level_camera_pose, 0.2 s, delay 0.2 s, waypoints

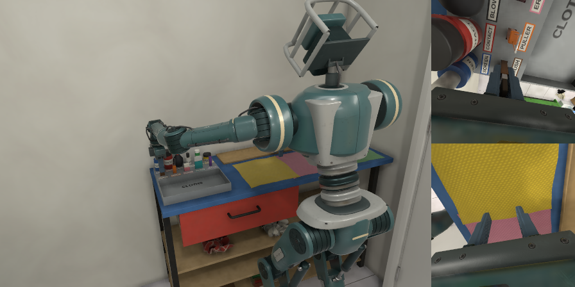R 268 600 1327, 0 100 0, -31 0 95, 46. L -293 611 1238, 0 100 -1, 32 0 -95, 11. Base. Camera 685, -2 37 93, 100 6 0
R567650582500600500469500595046 L427653560500600499532500405011 B500500500

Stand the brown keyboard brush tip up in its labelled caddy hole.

L427654560500600499533499405009
